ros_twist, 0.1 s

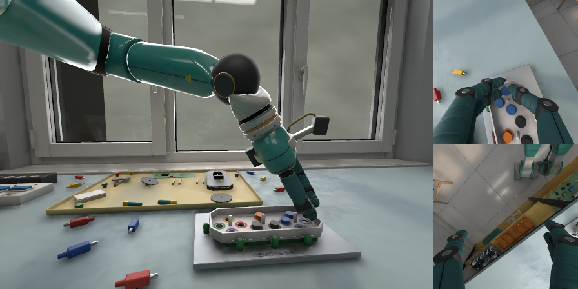R 347 -270 237, 0 0 -100, 0 100 0, 126, tips 0 -75 146, 12 74 147, -12 74 147. L 477 83 50, 35 -40 -85, -92 -33 -22, 8, tips 0 13 145, 12 -11 146, -12 -13 146. Base. Head 34 6. Camera 163 52 180, 82 56 -10, 56 -83 0

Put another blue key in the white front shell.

right_twist: {linear: {x: 0.000, y: 0.000, z: 0.000}, angular: {x: 0.00, y: 0.00, z: 0.00}}
right_gripper: {position: 0.126}
right_thumb: {thumb_x: 0.000, thumb_y: 0.000, thumb_z: 0.000}
right_index: {index_x: 0.000, index_y: 0.000, index_z: 0.000}
right_middle: {middle_x: 0.000, middle_y: 0.000, middle_z: 0.000}
left_twist: {linear: {x: 0.000, y: 0.000, z: 0.000}, angular: {x: 0.00, y: 0.00, z: 0.00}}
left_gripper: {position: 0.000}
left_thumb: {thumb_x: 0.000, thumb_y: 0.000, thumb_z: 0.000}
left_index: {index_x: 0.000, index_y: 0.000, index_z: 0.000}
left_middle: {middle_x: 0.000, middle_y: 0.000, middle_z: 0.000}
cmd_vel: {linear: {x: 0.000, y: 0.000}, angular: {z: 0.00}}
head: {pan: 0.00, tilt: 0.00}
